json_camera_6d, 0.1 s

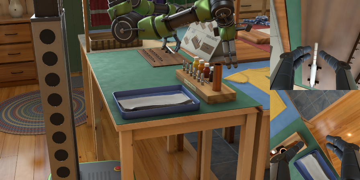R 353 -107 1278, 25 90 36, -25 42 -87, 59, tips 0 -39 145, 12 37 146, -12 38 146. L 229 -240 2118, 23 89 40, -94 30 -13, 21, tips 0 20 146, 12 -19 146, -12 -19 147. Base. Camera 1389, -3 -93 -36
{"right": {"position": [0.353, -0.107, 1.278], "rotation": [0.937, -0.126, -0.325, -0.247, 0.421, -0.873], "gripper": 0.059, "thumb": [0.000, -0.039, 0.145], "index": [0.012, 0.037, 0.146], "middle": [-0.012, 0.038, 0.146]}, "left": {"position": [0.229, -0.240, 2.118], "rotation": [0.234, 0.347, -0.908, -0.944, 0.303, -0.128], "gripper": 0.021, "thumb": [0.000, 0.020, 0.146], "index": [0.012, -0.019, 0.146], "middle": [-0.012, -0.019, 0.147]}, "base": [0.000, 0.000, 0.000]}

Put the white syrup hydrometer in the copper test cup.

{"right": {"position": [0.353, -0.107, 1.277], "rotation": [0.937, -0.126, -0.325, -0.247, 0.421, -0.873], "gripper": 0.059, "thumb": [0.000, -0.038, 0.145], "index": [0.012, 0.037, 0.146], "middle": [-0.012, 0.037, 0.146]}, "left": {"position": [0.229, -0.236, 2.120], "rotation": [0.235, 0.347, -0.908, -0.944, 0.303, -0.129], "gripper": 0.022, "thumb": [0.000, 0.020, 0.145], "index": [0.012, -0.019, 0.147], "middle": [-0.012, -0.019, 0.147]}, "base": [0.000, 0.000, 0.000]}
